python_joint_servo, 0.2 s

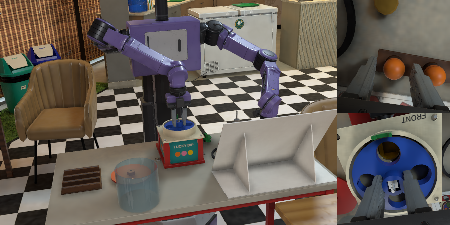R joints 112 14 54 98 -51 -70 91, 463 -26 160, 0 0 -100, 1 100 0, 31. L joints 55 46 109 74 -83 -92 53, 560 319 30, 0 0 -100, 1 100 0, 52. Torso joints 785. Base. Camera 1896 -327 770, -92 17 -36, 20 98 -5
right.servo_j([1.953, 0.251, 0.949, 1.713, -0.892, -1.214, 1.593])
right.gripper.move(0.031)
left.servo_j([0.961, 0.808, 1.911, 1.290, -1.451, -1.610, 0.925])
left.gripper.move(0.052)
torso.move(0.785)
base.move(0.000, 0.000, 0.000)

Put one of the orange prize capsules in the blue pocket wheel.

right.servo_j([1.944, 0.248, 0.945, 1.710, -0.905, -1.204, 1.593])
right.gripper.move(0.000)
left.servo_j([0.960, 0.808, 1.910, 1.288, -1.454, -1.606, 0.922])
